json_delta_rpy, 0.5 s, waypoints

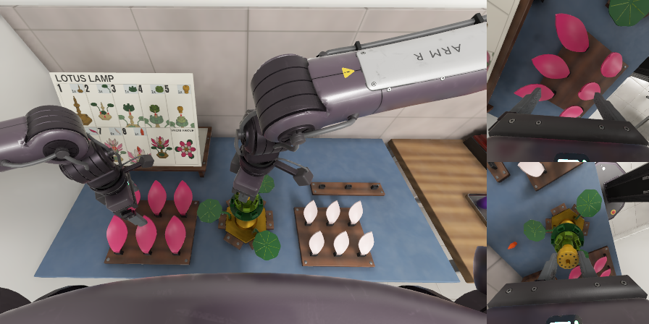R 344 -8 214, 5 12 -99, -93 36 0, 39. L 345 298 119, 1 0 -100, -87 -49 0, 104. Base. Head 0 54. Camera 128 2 628, 58 0 -81, 0 -100 0

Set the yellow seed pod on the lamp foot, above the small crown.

{"right": {"position": {"x": -1.0, "y": 0.4, "z": -0.7}, "rotation": {"roll": 0.0, "pitch": 0.0, "yaw": -36.5}, "grip": 0.27}, "left": {"position": {"x": -0.1, "y": -0.4, "z": -0.2}, "rotation": {"roll": 0.5, "pitch": 0.4, "yaw": 0.4}}, "base": {"forward": -0.4, "left": -0.4, "turn_left": 0.0}, "head": {"pan": 0.8, "tilt": 0.0}}
